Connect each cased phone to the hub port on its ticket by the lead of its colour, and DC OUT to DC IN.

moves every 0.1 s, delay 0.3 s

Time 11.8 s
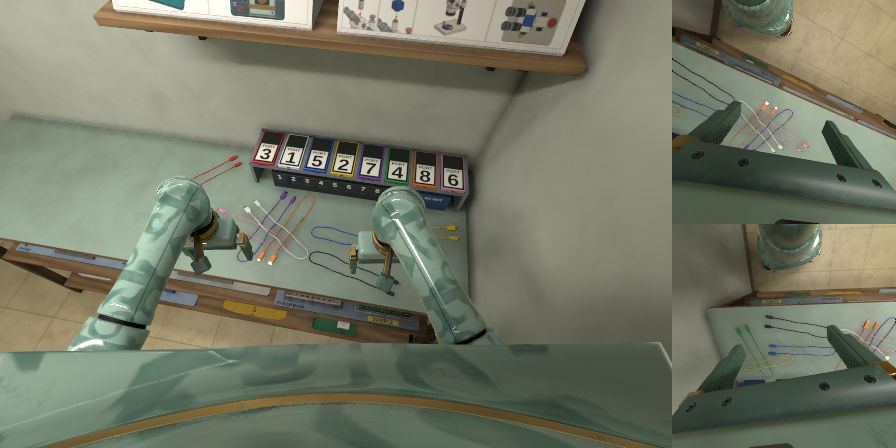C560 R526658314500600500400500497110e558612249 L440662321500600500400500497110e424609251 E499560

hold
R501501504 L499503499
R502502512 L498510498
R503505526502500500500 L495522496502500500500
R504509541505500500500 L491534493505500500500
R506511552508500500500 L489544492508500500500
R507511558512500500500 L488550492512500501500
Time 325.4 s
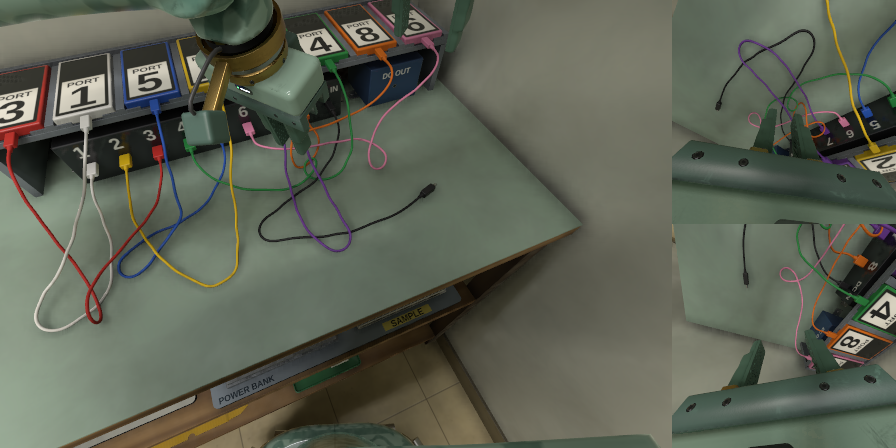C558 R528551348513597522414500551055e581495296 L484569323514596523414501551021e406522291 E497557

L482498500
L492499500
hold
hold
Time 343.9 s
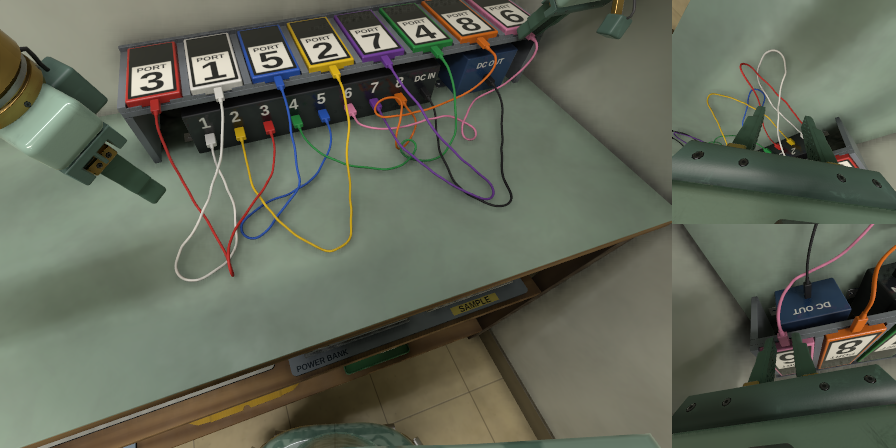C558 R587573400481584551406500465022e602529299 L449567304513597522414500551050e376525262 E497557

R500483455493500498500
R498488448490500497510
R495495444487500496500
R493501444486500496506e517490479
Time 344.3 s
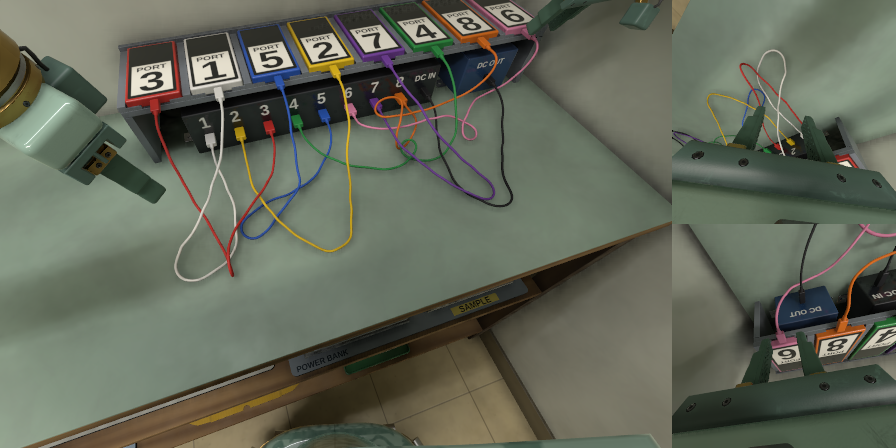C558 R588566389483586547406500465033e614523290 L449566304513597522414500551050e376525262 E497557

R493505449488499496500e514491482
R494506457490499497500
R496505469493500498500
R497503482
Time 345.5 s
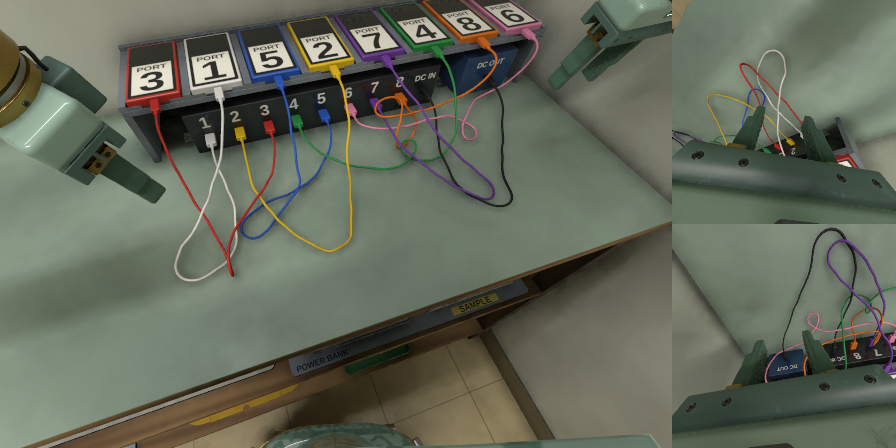C557 R584566353491596525406500465049e625518277 L449566304513597522414500551050e376525263 E497557

hold
hold
hold
hold
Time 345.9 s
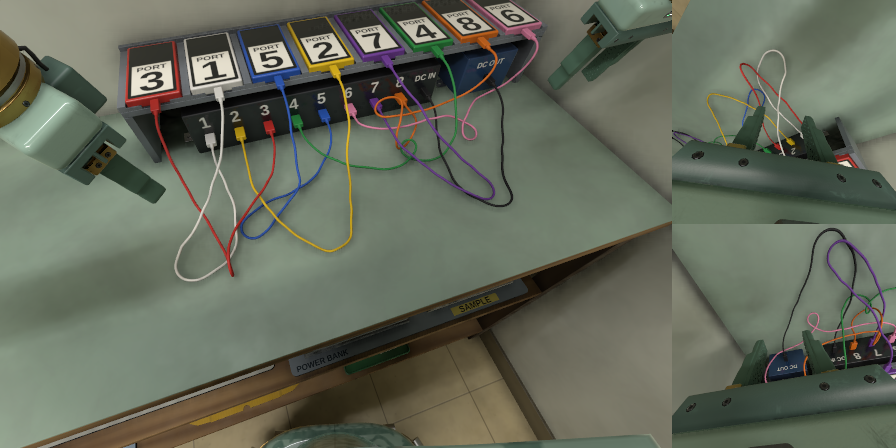C557 R584566353491596525406500465049e625518277 L449566304513597522414500551050e376525263 E497557

done
